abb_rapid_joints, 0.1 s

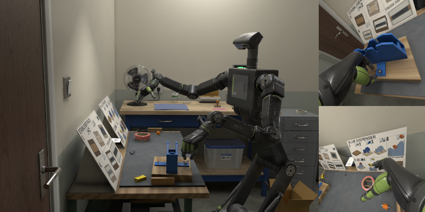R joints 44 55 -16 77 86 -69 41, 585 -374 265, 13 79 -59, 92 -32 -22, 96, tips 15 -12 123, 21 106 124, 4 106 125, -13 107 122, -28 104 102. L joints 25 32 -11 95 24 -70 18, 577 328 90, 12 1 -99, -99 -9 -12, 8, tips 15 -31 125, 16 -64 125, 6 -44 74, -10 -40 66, -22 -39 60. Torso joints 473. Base. Camera 1137 1533 556, -32 -93 -17, -95 32 2
T_ROB_R: MoveAbsJ [43.6,55.3,-16.2,76.9,86.0,-69.0,41.3], vmax, fine, tool0;
T_ROB_R: g_MoveTo 96.0;
T_ROB_R: Set_thumb [15.0,-12.0,123.1];
T_ROB_R: Set_index [21.1,105.7,124.2];
T_ROB_R: Set_middle [4.0,106.2,125.3];
T_ROB_R: Set_ring [-12.5,106.7,121.6];
T_ROB_R: Set_little [-28.1,104.4,102.2];
T_ROB_L: MoveAbsJ [25.3,31.9,-11.3,94.5,23.6,-70.4,17.8], vmax, fine, tool0;
T_ROB_L: g_MoveTo 8.3;
T_ROB_L: Set_thumb [15.2,-30.7,124.5];
T_ROB_L: Set_index [15.6,-64.3,125.4];
T_ROB_L: Set_middle [6.5,-43.6,74.0];
T_ROB_L: Set_ring [-9.5,-40.4,65.9];
T_ROB_L: Set_little [-21.5,-38.9,59.6];
Set_torso [472.9];
Set_base [0.0,0.0,0.0];

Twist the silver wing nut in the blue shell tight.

T_ROB_R: MoveAbsJ [43.6,55.3,-16.1,76.9,86.0,-69.0,41.4], vmax, fine, tool0;
T_ROB_R: Set_thumb [14.9,-11.9,123.1];
T_ROB_L: MoveAbsJ [27.0,27.8,-12.7,94.7,13.5,-75.6,26.8], vmax, fine, tool0;
T_ROB_L: g_MoveTo 4.0;
T_ROB_L: Set_thumb [15.1,-32.9,124.0];
T_ROB_L: Set_index [15.5,-61.3,124.8];
T_ROB_L: Set_middle [6.4,-43.3,74.0];
T_ROB_L: Set_ring [-10.0,-40.4,65.7];
T_ROB_L: Set_little [-20.9,-39.0,59.4];
Set_base [0.0,0.1,0.0];
